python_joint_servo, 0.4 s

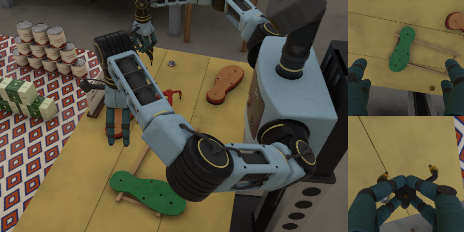R joints 106 67 -113 77 -82 84 -141, 505 -467 119, 0 0 -100, 86 -51 0, 0, tips 19 -6 128, 19 7 128, -19 13 131, -19 -14 131. L joints 124 33 -99 88 -62 100 -34, 468 127 321, 0 0 -100, 0 -100 0, 112, tips 19 66 131, 19 -66 131, -19 -66 131, -19 66 131. Torso joints 674. Base. Camera 310 689 957, 4 -68 -73, -100 -8 2
right.servo_j([1.857, 1.173, -1.965, 1.337, -1.438, 1.468, -2.466])
right.gripper.move(0.000)
right.move_thumb(0.019, -0.006, 0.128)
right.move_index(0.019, 0.007, 0.128)
right.move_middle(-0.019, 0.013, 0.131)
right.move_ring(-0.019, -0.014, 0.131)
left.servo_j([2.163, 0.567, -1.733, 1.537, -1.079, 1.750, -0.597])
left.gripper.move(0.112)
left.move_thumb(0.019, 0.066, 0.131)
left.move_index(0.019, -0.066, 0.131)
left.move_middle(-0.019, -0.066, 0.131)
left.move_ring(-0.019, 0.066, 0.131)
torso.move(0.674)
base.move(0.000, 0.000, 0.000)

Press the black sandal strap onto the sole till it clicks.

right.servo_j([1.867, 1.191, -1.964, 1.363, -1.446, 1.473, -2.456])
right.move_thumb(0.019, -0.002, 0.126)
right.move_index(0.019, -0.001, 0.125)
right.move_middle(-0.019, -0.004, 0.123)
right.move_ring(-0.019, 0.002, 0.124)
left.servo_j([2.171, 0.580, -1.729, 1.560, -1.076, 1.750, -0.586])
base.move(-0.056, 0.010, -0.003)
